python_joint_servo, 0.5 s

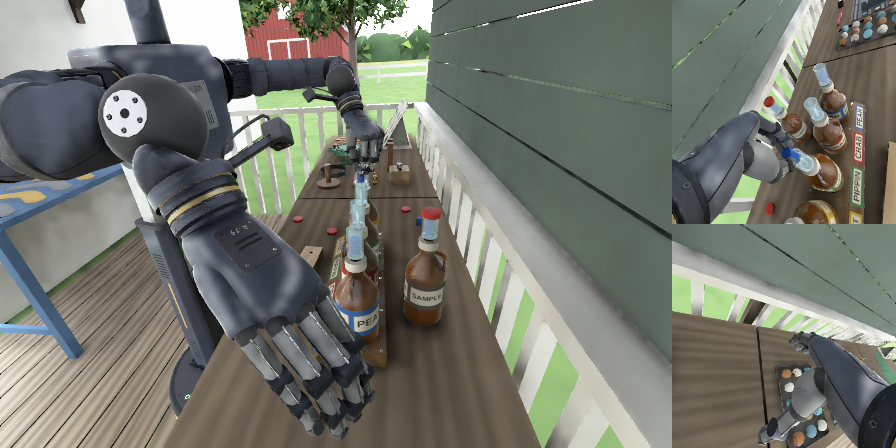R joints 91 65 -90 85 66 -62 44, 631 -440 347, 0 0 -100, 95 -30 0, 96, tips 15 -26 115, 21 120 115, 4 120 116, -13 121 113, -28 116 93. L joints 89 50 -92 118 66 -55 44, 507 99 330, -1 -8 -100, -83 55 -4, 13, tips 16 -33 124, 24 -60 126, 6 -61 125, -10 -41 61, -21 -40 55. Torso joints 783. Base. Camera 752 -597 583, -37 80 -48, 92 39 -6
right.servo_j([1.595, 1.130, -1.578, 1.492, 1.148, -1.090, 0.773])
right.gripper.move(0.096)
right.move_thumb(0.015, -0.026, 0.115)
right.move_index(0.021, 0.120, 0.115)
right.move_middle(0.004, 0.120, 0.116)
right.move_ring(-0.013, 0.121, 0.113)
right.move_little(-0.028, 0.116, 0.093)
left.servo_j([1.557, 0.873, -1.599, 2.067, 1.152, -0.962, 0.763])
left.gripper.move(0.013)
left.move_thumb(0.016, -0.033, 0.124)
left.move_index(0.024, -0.060, 0.126)
left.move_middle(0.006, -0.061, 0.125)
left.move_ring(-0.010, -0.041, 0.061)
left.move_little(-0.021, -0.040, 0.055)
torso.move(0.783)
base.move(0.000, 0.000, 0.000)

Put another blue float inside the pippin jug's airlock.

right.move_little(-0.028, 0.117, 0.093)
left.servo_j([1.518, 0.873, -1.611, 2.063, 1.104, -0.935, 0.775])
left.gripper.move(0.000)
left.move_thumb(0.017, -0.036, 0.123)
left.move_index(0.023, -0.057, 0.125)
left.move_middle(0.006, -0.060, 0.125)
left.move_ring(-0.011, -0.041, 0.060)
left.move_little(-0.021, -0.040, 0.056)
